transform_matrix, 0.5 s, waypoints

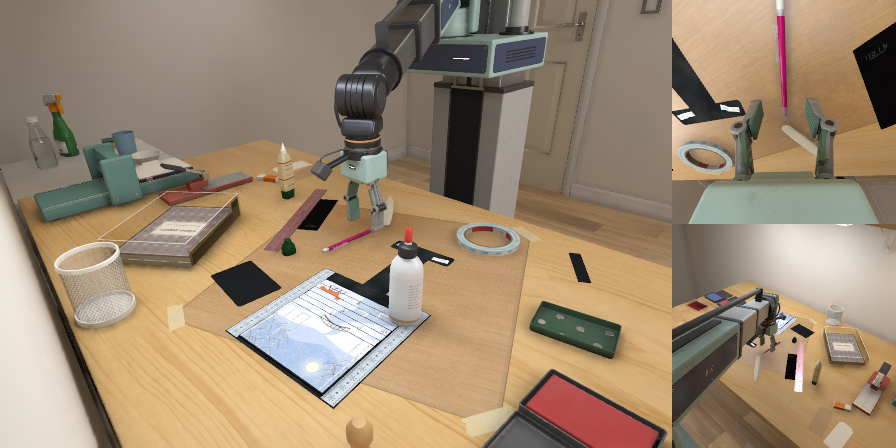R 656 293 34, 0 0 -100, -2 -100 0, 55. Camera 1151 822 382, -56 -70 -44, -76 64 -5
matrix: 1.000 -0.023 -0.004 0.656 -0.023 -1.000 0.004 0.293 -0.004 -0.004 -1.000 0.034; gripper: 0.055

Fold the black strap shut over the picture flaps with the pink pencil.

matrix: 1.000 -0.023 -0.004 0.656 -0.023 -1.000 0.005 0.293 -0.004 -0.005 -1.000 0.015
